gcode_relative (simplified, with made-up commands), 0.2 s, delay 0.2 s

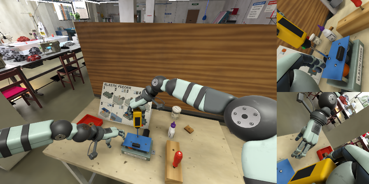R 524 93 265, 1 1 -100, -17 99 1, 36, tips 13 10 105, 15 58 105, 5 59 105, -9 61 102. L 447 184 137, 11 -13 -99, -68 71 -17, 65, tips 13 -1 105, 20 -78 106, 5 -79 105, -8 -34 55. Base. Camera 145 17 672, 81 14 -57, 17 -99 0

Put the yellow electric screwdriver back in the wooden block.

T1 G91 G1 X0.4 Y-0.1 Z0.7 A-0.3 B-0.1 C6.1 S19.5
T1 M100 (thumb) -8.2 -2.5 2.2
T1 M100 (index) 0.4 -2.5 -1.7
T1 M100 (middle) -1.0 0.4 0.7
T1 M100 (ring) -1.9 0.0 1.0
T2 G91 G1 X0.0 Y0.0 Z0.0 A0.0 B0.0 C0.0 S65.0
